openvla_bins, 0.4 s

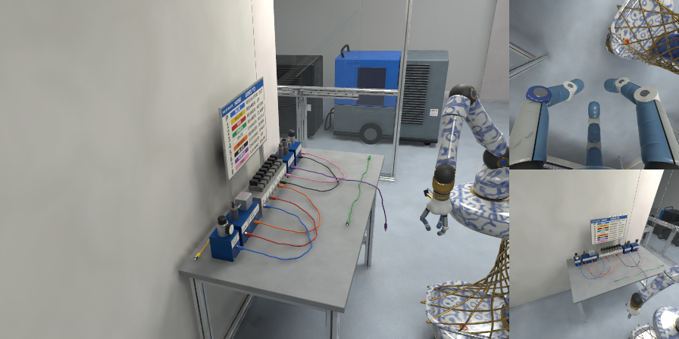R 725 236 1649, 8 87 48, 95 8 -30, 34, tips 0 -25 147, 21 12 147, -22 13 147. Base. Camera 1928, -7 -89 -45

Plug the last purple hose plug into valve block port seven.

126 112 180 175 121 109 67 128 127 128 128 128 128 128 128 128 128 128 128
